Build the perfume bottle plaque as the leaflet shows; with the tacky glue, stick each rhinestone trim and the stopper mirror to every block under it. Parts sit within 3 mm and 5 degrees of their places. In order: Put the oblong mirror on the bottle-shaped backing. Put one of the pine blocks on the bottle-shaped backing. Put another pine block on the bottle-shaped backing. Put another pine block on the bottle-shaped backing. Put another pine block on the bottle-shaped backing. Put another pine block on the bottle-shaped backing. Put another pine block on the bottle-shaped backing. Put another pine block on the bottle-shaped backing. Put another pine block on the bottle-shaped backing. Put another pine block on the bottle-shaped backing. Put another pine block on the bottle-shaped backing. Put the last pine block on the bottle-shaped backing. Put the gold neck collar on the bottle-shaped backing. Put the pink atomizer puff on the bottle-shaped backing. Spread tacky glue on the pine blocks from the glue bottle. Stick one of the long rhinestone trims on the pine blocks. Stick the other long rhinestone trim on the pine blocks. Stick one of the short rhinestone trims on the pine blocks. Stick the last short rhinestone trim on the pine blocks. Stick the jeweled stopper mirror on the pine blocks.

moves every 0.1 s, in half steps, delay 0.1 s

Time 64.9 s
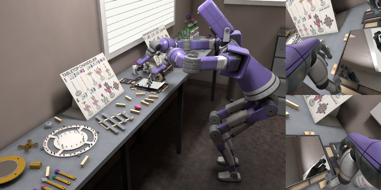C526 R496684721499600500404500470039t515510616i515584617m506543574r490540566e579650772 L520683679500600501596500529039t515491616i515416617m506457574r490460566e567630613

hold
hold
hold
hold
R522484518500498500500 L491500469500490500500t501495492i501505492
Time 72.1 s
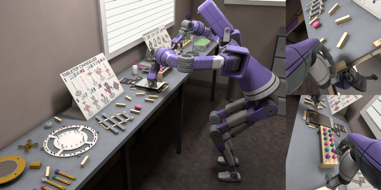C526 R564665776500600500416500445039t515510616i515584617m506543574r490540566e642645825 L514691674513597519539477589002t518466606i519443608m506456564r490458558e561635625

L502512498514496509500
L504512497514496509500
L502514500511496504500
L500514502508498500500e504500491
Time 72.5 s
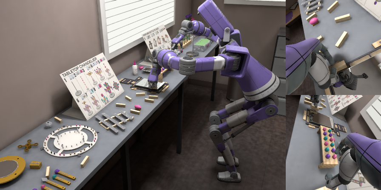C526 R564665775500600500416500445039t515510616i515584617m506543574r490540566e642645825 L514694674506595529538471588002t518466606i519443608m506456564r490458558e563638620

L500514502504500499500e502498498
L500510502e500502500
L500510502
L500508502
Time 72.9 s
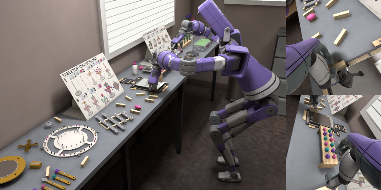C526 R564665776500600500416500445039t515510616i515584617m506543574r490540566e642645825 L514696675506595532537468587002t518466606i519443608m506456564r490458558e563638620

L500504500
L500504500
L498502500
hold
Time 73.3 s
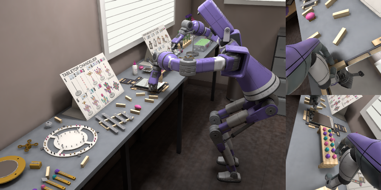C526 R564665776500600500416500445039t515510616i515584617m506543574r490540566e642645825 L514697675506595532537468587002t518466606i519443608m506456564r490458558e563638620

L498500500503500504500
L500502500504500507500
L502502498502500508500
L502502498500500508500
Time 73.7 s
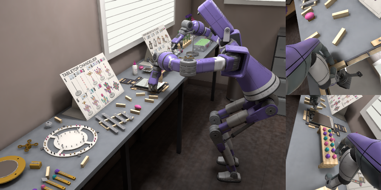C526 R564665775500600500416500445039t515510616i515584617m506543574r490540566e642645825 L514698675503594533539468587002t518466606i519443608m506456564r490458558e564639618

L502502500498500509500
L502502502494500509500
L502500502486500509500
L503500504482500510500
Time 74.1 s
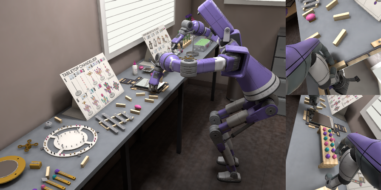C526 R564665775500600500416500445039t515510616i515584617m506543574r490540566e642645825 L514698675496596528541476588002t518466606i519443608m506456564r490458558e563638619

L503500504480500512500
L501500504480498510500
L501500504487498507500
hold
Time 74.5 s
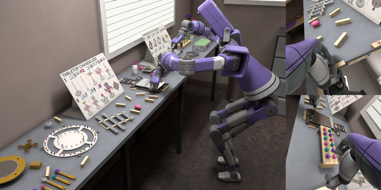C526 R564665776500600500416500445039t515510616i515584617m506543574r490540566e642645825 L514698675489598515541491591002t518466606i519443608m506456564r490458558e561638624

hold
Lt500497499i500503499
Lt500499500i500501500
Lt500501500i500499500
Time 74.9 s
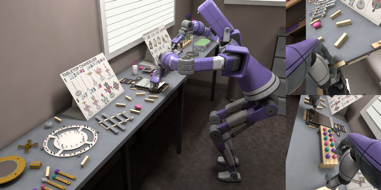C526 R564665776500600500416500445039t515510616i515584617m506543574r490540566e642645825 L514698675488598515541491591002t517466606i518443609m506456564r490458558e561638624

Lt500502500i500498500
Lt500503500i500497500
Lt500506501i499493499m500501504r500501503
Lt500504500m500500506r500501505
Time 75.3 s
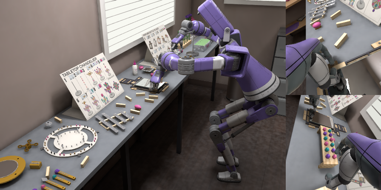C526 R564665776500600500416500445039t515510616i515584617m506543574r490540566e642645825 L514698675488598515541491591009t517471607i518438608m506456566r490459559e561638624

Lt500502500m500500506r500501506
Lm500500506r500501505
L500490500
L502480500498502498500m500500503
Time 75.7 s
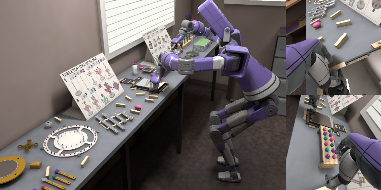C526 R564665776500600500416500445039t515510616i515584617m506543574r490540566e642645825 L514697675488598515541491591011t517471606i518435607m506457573r490460565e561638624

L509474502492504493500r500500501
L514476507485504489500e493478524
L519478510481506486500e490466539
L521478510479508486500e493462536
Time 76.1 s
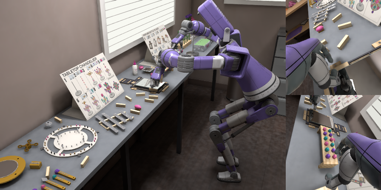C526 R564665776500600500416500445039t515510616i515584617m506543574r490540566e641646825 L518691676497600504545498589011t518471606i518435607m506456574r490460566e560633628

L513484505488504490500e497476523
Le498492511
L500502500
hold
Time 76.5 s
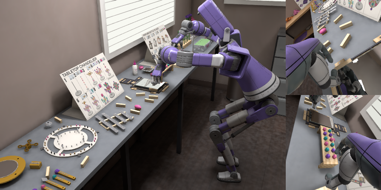C526 R564665775500600500416500445039t515510616i515584617m506543574r490540566e642645825 L519690677500600501546499589011t518471606i518435607m506456574r490460566e560630631

hold
hold
L492480479e511474485
L485462456502500500500e520460467
L478462433506500501500e527474443
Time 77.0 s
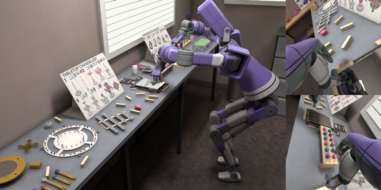C526 R564665776500600500416500445039t515510616i515584617m506543574r490540566e642645825 L518686672500600501545499589011t518471606i518435607m506456574r490460566e562625628

L470472416506500501500e529492435
L466484405506500499500e533500432
L465496403506500499500e530510438
L466500405506500501500e531514442
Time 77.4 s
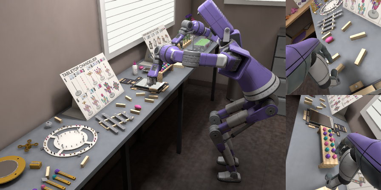C526 R564665776500600500416500445039t515510616i515584617m506543574r490540566e642645825 L511682653501600506546494589011t518471606i518435607m506456574r490460566e568625614

L466500405506500501500e532518446
L465500401506500501500
L466500405506498501500
L465500403504498501500
